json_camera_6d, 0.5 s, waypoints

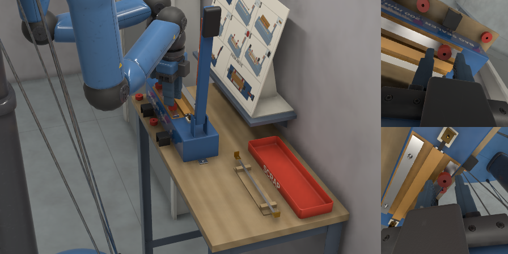R -49 -81 1739, 0 85 53, -44 47 -77, 33. L -91 -146 1843, -1 85 53, -56 -44 70, 33. Base. Camera 974, 0 -85 -53
{"right": {"position": [-0.049, -0.081, 1.739], "rotation": [0.899, 0.230, -0.372, -0.438, 0.472, -0.765], "gripper": 0.033}, "left": {"position": [-0.091, -0.146, 1.843], "rotation": [-0.829, 0.293, -0.476, -0.559, -0.443, 0.701], "gripper": 0.033}, "base": [0.000, 0.000, 0.000]}

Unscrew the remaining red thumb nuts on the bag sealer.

{"right": {"position": [-0.050, -0.061, 1.750], "rotation": [0.899, 0.236, -0.368, -0.438, 0.476, -0.763], "gripper": 0.033}, "left": {"position": [-0.092, -0.126, 1.855], "rotation": [-0.828, 0.294, -0.477, -0.560, -0.443, 0.700], "gripper": 0.033}, "base": [0.000, 0.000, 0.000]}
